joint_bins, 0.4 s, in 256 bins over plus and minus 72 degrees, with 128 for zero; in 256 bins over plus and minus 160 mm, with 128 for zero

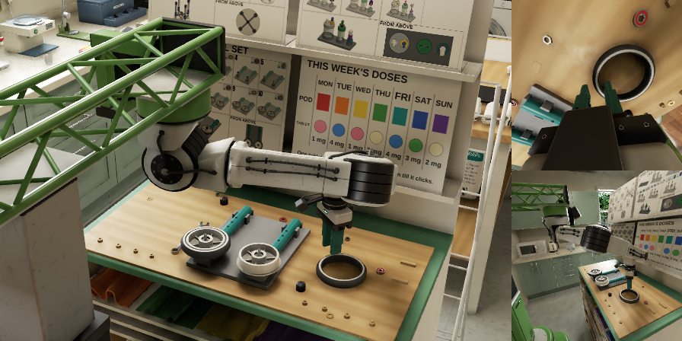R joints 77 89 -114 99 -96 66 -117, 711 -208 63, 0 0 -100, -64 -77 0, 29. Torso joints 504. Base. Camera -693 -661 1059, 80 38 -47, 43 -90 1

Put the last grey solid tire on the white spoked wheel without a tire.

127 125 125 125 125 126 129 78 128 128 128 128
